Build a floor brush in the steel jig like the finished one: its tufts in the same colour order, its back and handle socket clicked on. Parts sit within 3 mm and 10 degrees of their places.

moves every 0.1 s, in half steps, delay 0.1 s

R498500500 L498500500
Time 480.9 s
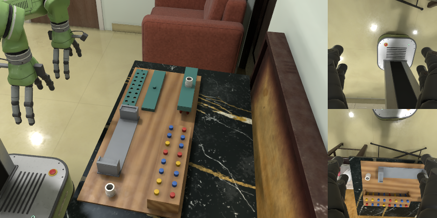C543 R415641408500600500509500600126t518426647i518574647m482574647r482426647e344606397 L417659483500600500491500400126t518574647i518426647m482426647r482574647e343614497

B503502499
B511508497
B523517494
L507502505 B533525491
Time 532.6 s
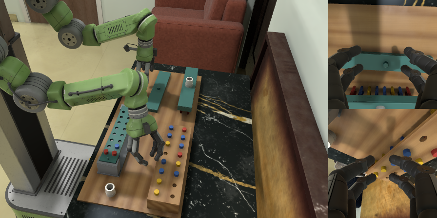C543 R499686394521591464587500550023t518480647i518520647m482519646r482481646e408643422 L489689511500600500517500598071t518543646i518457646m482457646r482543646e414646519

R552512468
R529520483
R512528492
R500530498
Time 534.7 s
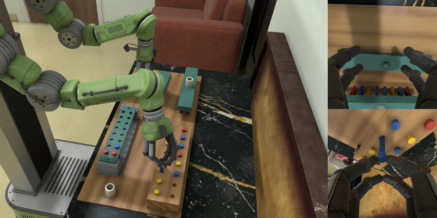C543 R509678388522591464587499550011t518486646i518513646m482507643r482493643e421638419 L488689511500600500517500598071t518543646i518457646m482457646r482543646e414646519

R422492540
R416498543
R413500544
R413502546
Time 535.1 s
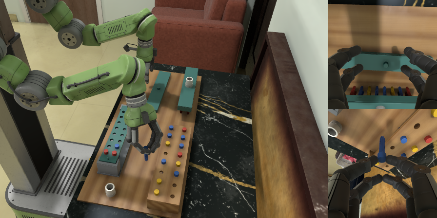C543 R494674396522590463587499550011t518486646i518513646m482507643r482493643e407641422 L488689511500600500517500598071t518543646i518457646m482457646r482543646e414646519

R413502546
R413502544
R418502543
R424504540
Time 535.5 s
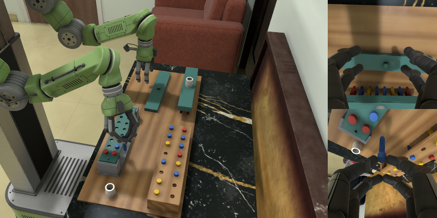C543 R476674406522590463587499550011t518486646i518513646m482507643r482493643e390644423 L488689511500600500517500598071t518543646i518457646m482457646r482543646e415646519

R442512529
R465520516
R485516508
R493506503
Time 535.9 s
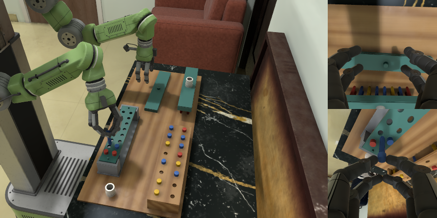C543 R464676412522590463587500550011t518486646i518513646m482507643r482493643e378644421 L488689511500600500517500598071t518543646i518457646m482457646r482543646e415646519

hold
hold
R496506499
R496514497
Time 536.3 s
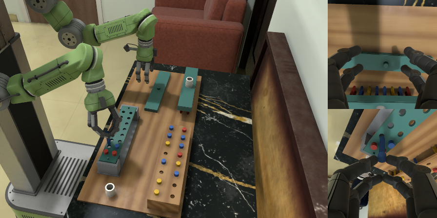C543 R463677412521591463587500550011t518486646i518513646m482507643r482493643e378644421 L489689511500600500517500598071t518543646i518457646m482457646r482543646e415646519

R498524498
R500534500
R500542502
R500544502
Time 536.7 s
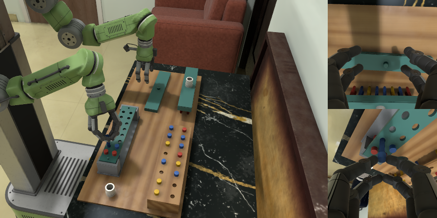C543 R463682412521591463587500550011t518486646i518513646m482507643r482493643e377645421 L488689511500600500517500598071t518543646i518457646m482457646r482543646e415646519

R498538502
R498528502
R498514500
hold
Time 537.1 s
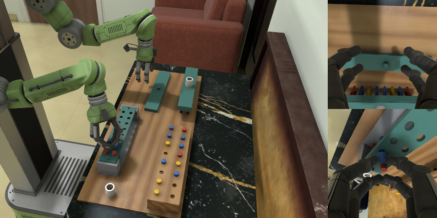C543 R463691412521591463587500550011t518486646i518513646m482507643r482493643e375647421 L488689511500600500517500598071t518543646i518457646m482457646r482543646e415646519

hold
R498502502t500506498i500493498
R498504502t500502499i500498499m500499500r500501500
R498502500t500499500i500501500m500501500r500499500
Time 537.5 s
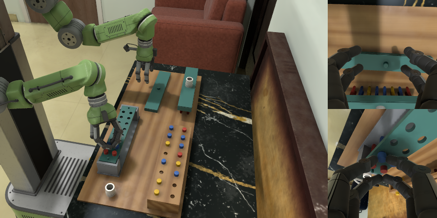C543 R463692412521591463587500550011t518486646i518513646m482507643r482493643e375647421 L488689511500600500517500598071t518543646i518457646m482457646r482543646e415646519

Rt500498500i500501500m500502500r500498500
Rt500498500i500501500m500502500r500498500
R498492500t500497500i500502500m500503500r500497500
R501472496t500497500i500503500m500504500r500496500
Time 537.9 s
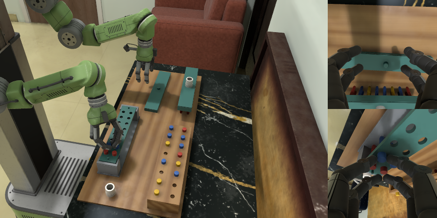C543 R463692412521591463587500550015t518484646i518515647m482508643r482492643e375647421 L488689511500600500517500598071t518543646i518457646m482457646r482543646e415646519

R508456489i500504500m500506501r500494501
R530466467t500498500m500507502r500493502
R554486444m500506503r500494503
R569498430m500505502r500495502
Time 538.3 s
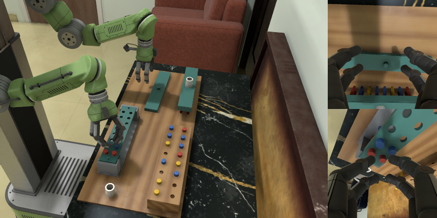C543 R466685409521591464587500550022t518481646i518518647m482514644r482486644e379646422 L488689511500600500517500598071t518543646i518457646m482457646r482543646e415646519

R573500425
R574502421
R574500421m500502500r500499500
R574500421
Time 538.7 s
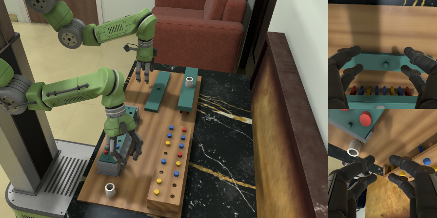C543 R482686393521591464587500550023t518480646i518519647m482518646r482481646e394646422 L489689511500600500517500598071t518543646i518457646m482457646r482543646e415646519

R574500423
R571502425
R564502432
R547510449
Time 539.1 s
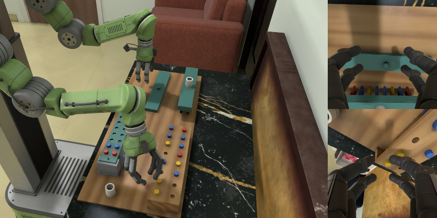C543 R499686376521591464587500550023t518480646i518519647m482520646r482481646e412643416 L488689511500600500517500598071t518543646i518457646m482457646r482543646e414646519

R527518470
R512528488
R502530498
R498520502
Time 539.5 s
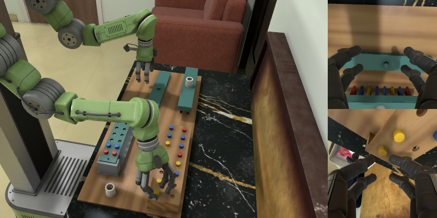C543 R506691368521591464587500550023t518480646i518519647m482520646r482481646e419641412 L489689511500600500517500598071t518543646i518457646m482457646r482543646e414647519

hold
hold
hold
R500500502t500505500i500495500m500496500r500504500
R500502502
